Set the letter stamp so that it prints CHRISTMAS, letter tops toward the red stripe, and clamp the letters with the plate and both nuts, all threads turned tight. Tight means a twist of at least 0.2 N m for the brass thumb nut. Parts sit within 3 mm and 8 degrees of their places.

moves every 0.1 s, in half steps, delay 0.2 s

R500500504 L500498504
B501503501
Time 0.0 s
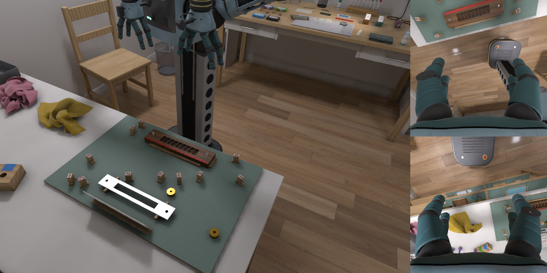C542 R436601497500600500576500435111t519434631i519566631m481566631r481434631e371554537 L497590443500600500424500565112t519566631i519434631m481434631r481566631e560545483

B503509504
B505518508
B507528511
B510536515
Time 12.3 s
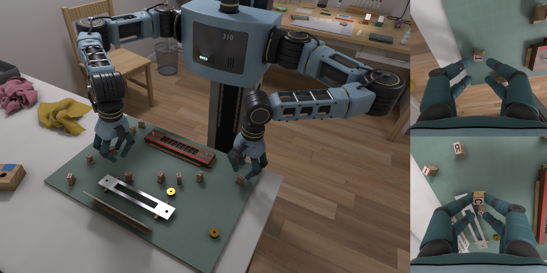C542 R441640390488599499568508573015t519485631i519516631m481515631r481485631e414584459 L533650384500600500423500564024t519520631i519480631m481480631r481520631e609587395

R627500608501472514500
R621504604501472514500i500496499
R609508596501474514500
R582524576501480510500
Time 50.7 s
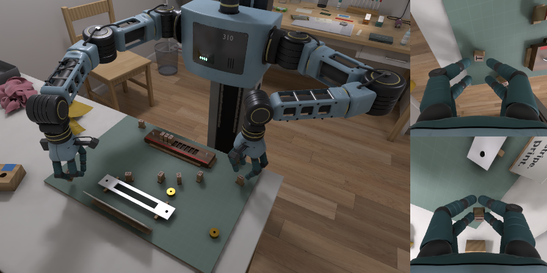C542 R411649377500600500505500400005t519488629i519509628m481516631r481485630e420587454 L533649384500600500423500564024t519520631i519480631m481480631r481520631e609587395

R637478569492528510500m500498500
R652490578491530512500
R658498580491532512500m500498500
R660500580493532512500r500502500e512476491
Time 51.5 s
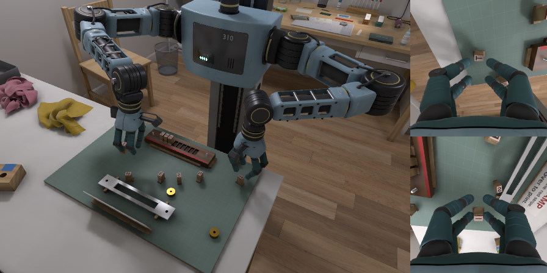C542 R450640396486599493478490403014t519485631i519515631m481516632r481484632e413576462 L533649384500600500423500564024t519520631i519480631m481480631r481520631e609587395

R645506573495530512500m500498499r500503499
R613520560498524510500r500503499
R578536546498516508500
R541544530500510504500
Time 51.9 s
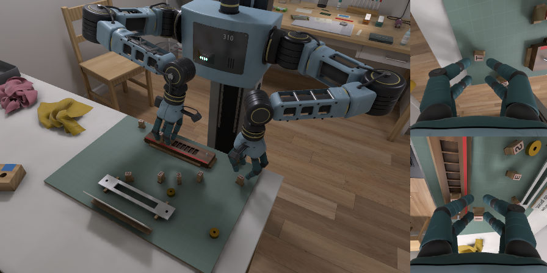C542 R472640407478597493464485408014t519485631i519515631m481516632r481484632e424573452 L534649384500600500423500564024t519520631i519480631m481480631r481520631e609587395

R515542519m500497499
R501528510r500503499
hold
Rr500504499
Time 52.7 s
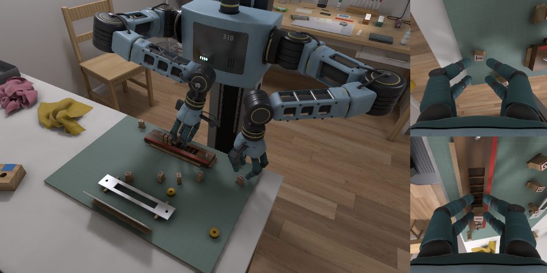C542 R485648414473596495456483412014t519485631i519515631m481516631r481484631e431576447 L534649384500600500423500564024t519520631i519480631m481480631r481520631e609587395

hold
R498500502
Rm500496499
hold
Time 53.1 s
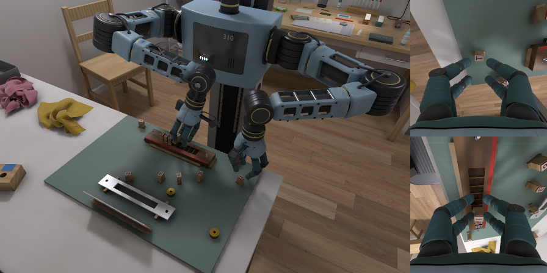C542 R485648414474596495456483412014t519485631i519515631m481516631r481485631e431576447 L534649384500600500423500564024t519520631i519480631m481480631r481520631e609587395

hold
R496504506m500496500r500504499
R492510510502498502500
R492512508
R494512506
R500508502r500504500
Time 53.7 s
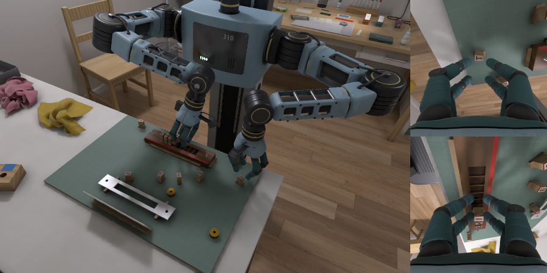C542 R484650415473596495456483412014t519485631i519515631m481516631r481485631e431576447 L534649384500600500423500564024t519520631i519480631m481480631r481520631e609587395

hold
R502502504496500496500
R500502508495500488500m500495498r500504499e479496513
R496500508497500478500
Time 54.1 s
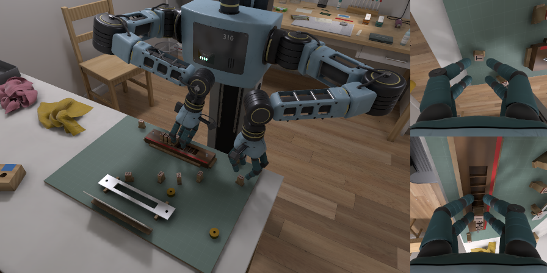C542 R484651415473596495457483411014t519485631i519515631m481516632r481485632e431577447 L534649384500600500423500564024t519520631i519480631m481480631r481520631e609587395

R490500505501500470500
R488500499508500466500r500504498
R486502497512500469500
R490504498511500475500
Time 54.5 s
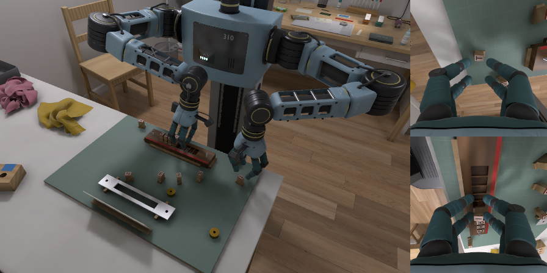C542 R483651416484599494455488411014t519485631i519515631m481515631r481485632e426577450 L534649384500600500423500564024t519520631i519480631m481480631r481520631e609587395

R492504498509500482500t500495500i500506500m500501499r500498498
R496504502m500503499r500497498
Rm500503499
R500498502m500504500r500497500
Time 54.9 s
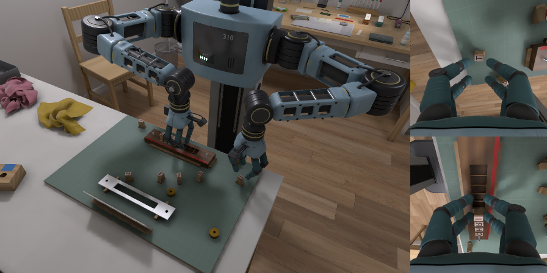C542 R482652415498600500454500411018t519483631i519517631m481516631r481483631e420581454 L534649384500600500423500564024t519520631i519480631m481480631r481520631e609587395

R500494502r500497501
R500482502
R496472500498502500500i500499500r500499501
R483460485498514498500
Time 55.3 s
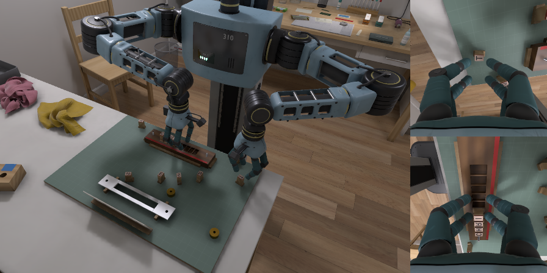C542 R482652415499600501454500411025t519480631i519521631m481519630r481480630e419581454 L534649384500600500423500564024t519520631i519480631m481480631r481520631e609587395

R464456464494530494500
R435466435491554490500
R411480407487574485500e470500531
R391492388483588483500
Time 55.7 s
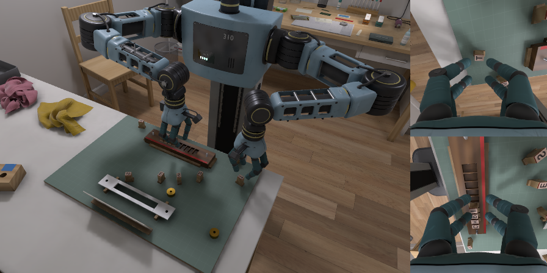C542 R480647413500600500449500414024t519480631i519520631m481520631r481480631e418579456 L534649384500600500423500564024t519520631i519480631m481480631r481520631e609587395

R382498380479594485500
R382504380477596489500
R388512386474592493500
R407520407478576495500e504512494
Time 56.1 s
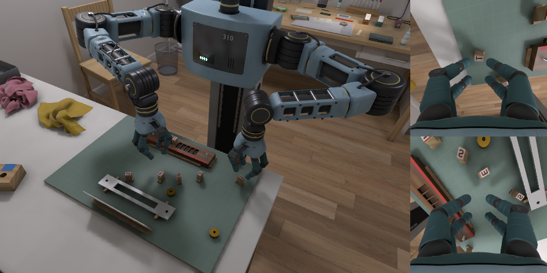C542 R463644393507599489413501450024t519480631i519520631m481520631r481480631e413580460 L533649384500600500423500564024t519520631i519480631m481480631r481520631e609587395

R431524432482556497500e506510492
R460518462488534499500e506506492
Re504504494
hold
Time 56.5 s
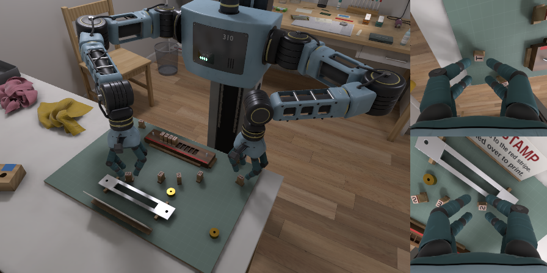C542 R448647378504597476401501489024t519480631i519520631m481520631r481480631e414583460 L533649384500600500423500564024t519520631i519480631m481480631r481520631e609587395

R498500500
hold
hold
R502512502
R502526502
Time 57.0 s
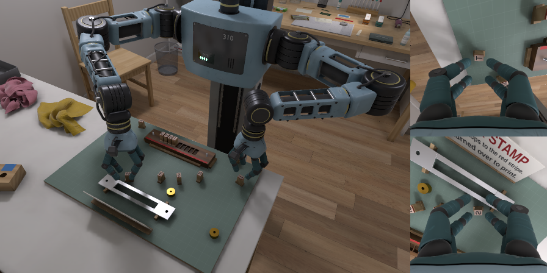C542 R447648376502597474400500494024t519480631i519520631m481520631r481480631e414583460 L534649384500600500423500564024t519520631i519480631m481480631r481520631e609587395

R502534502
R500532502t500505500i500495500m500496501r500505500
R500524504
R500514504i500496500m500496500
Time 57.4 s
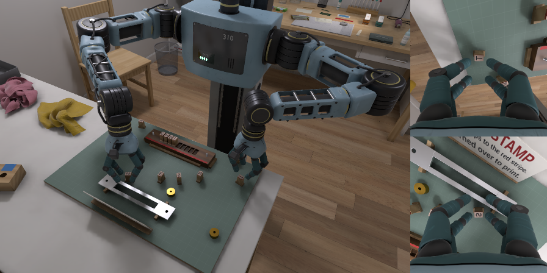C542 R447651376502597474400500493024t519480631i519520631m481520631r481480631e414585459 L534649384500600500423500564024t519520631i519480631m481480631r481520631e609587395

Rt500503499i500495499m500496499r500504499
R500502502t500501500i500499500m500498500r500501500
Rr500501500
R500496502
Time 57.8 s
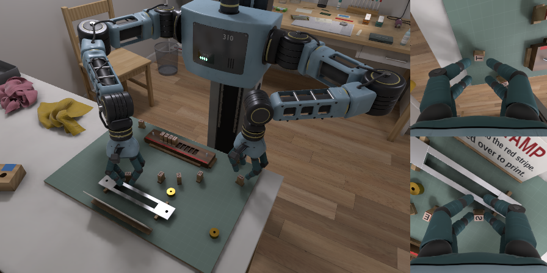C542 R447654376502597474400500493015t519484631i519516631m481517631r481484631e414586459 L534649384500600500423500564024t519520631i519480631m481480631r481520631e609587395

R500486502i500501500
R500470502m500498499r500502500
R504448506500498500500
R511430513502492502500
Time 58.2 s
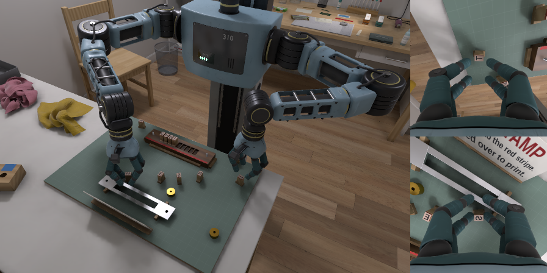C542 R447654376502597474400500493013t519485631i519514631m481516632r481484631e414586459 L534649384500600500423500564024t519520631i519480631m481480631r481520631e609587395

R536430532504474506500m500498499
R563442555507456510500
R594464581511434515500r500503499e504468500
R615482600513420519500e510474493
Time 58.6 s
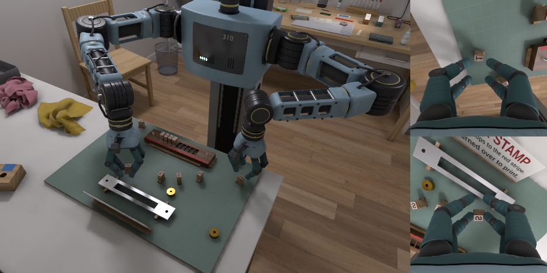C542 R449645378502597475401499489013t519485631i519515631m481516631r481484632e414582460 L533649384500600500423500564024t519520631i519480631m481480631r481520631e609587395

R629494611511410521500m500497500e519474485
R632498615509408522500
R629500613507410522500
R619502604505416522500m500497499r500503499
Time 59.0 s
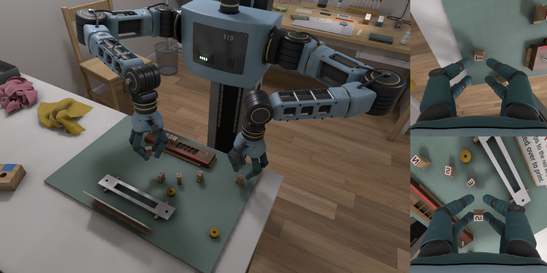C542 R466640392501598481413491451013t519485631i519515631m481516631r481484631e414577460 L534649384500600500423500564024t519520631i519480631m481480631r481520631e609587395

R590516583503434516500
R559528561501454510500
R528538537
R509538522500488502500r500504499e504508494
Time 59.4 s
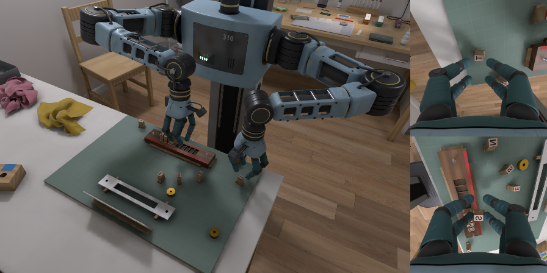C542 R483640407498598483443484420013t519485631i519515631m481516632r481484631e420575455 L534649384500600500423500564024t519520631i519480631m481480631r481520631e609587395

R499528512
R498514506
hold
hold
